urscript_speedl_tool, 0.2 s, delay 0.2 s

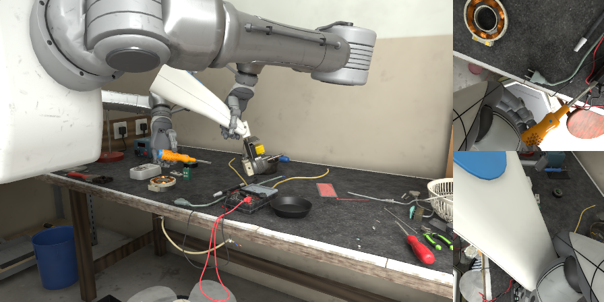R 10 164 952, -7 88 -46, -30 42 85, 3, tips 18 43 130, 25 66 133, 6 59 131, -11 66 129. L -159 228 964, 37 29 -88, 31 -93 -17, 22, tips 15 -30 134, 25 -67 135, 6 -69 135, -11 -68 131. Camera 389, 0 22 98, 100 1 0

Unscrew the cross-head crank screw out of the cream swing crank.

speedl(in_tool([0.067, 0.062, -0.013, 0.00, 0.00, 0.00]), a=5) # right
rq_move(255) # right
set_thumb([0.000, 0.000, 0.000]) # right
set_index([0.000, 0.000, 0.000]) # right
set_middle([0.001, -0.002, -0.005]) # right
set_ring([0.000, 0.000, 0.000]) # right
speedl(in_tool([-0.004, 0.045, 0.049, -0.63, 0.15, 0.22]), a=5) # left
rq_move(236) # left
set_thumb([0.000, 0.005, 0.002]) # left
set_index([0.000, 0.000, 0.000]) # left
set_middle([0.000, 0.000, 0.000]) # left
set_ring([0.000, 0.000, 0.000]) # left
